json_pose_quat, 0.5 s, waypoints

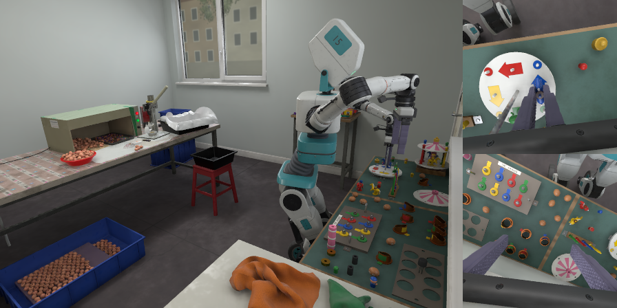R 371 -249 1067, 0 0 -100, 0 100 0, 128. L 428 231 819, 0 0 -100, 28 96 0, 15. Base. Camera 114 -1532 1448, -33 89 -33, 94 34 -4
{"right": {"position": [0.371, -0.249, 1.067], "rotation": [0.000, 0.000, -1.000, 0.000], "gripper": 0.128}, "left": {"position": [0.428, 0.231, 0.819], "rotation": [0.001, -0.140, -0.990, 0.000], "gripper": 0.015}, "base": [0.000, 0.000, 0.000]}

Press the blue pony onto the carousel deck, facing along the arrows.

{"right": {"position": [0.374, -0.256, 1.064]}, "left": {"position": [0.428, 0.231, 0.820], "rotation": [0.001, -0.145, -0.989, 0.000], "gripper": 0.032}}
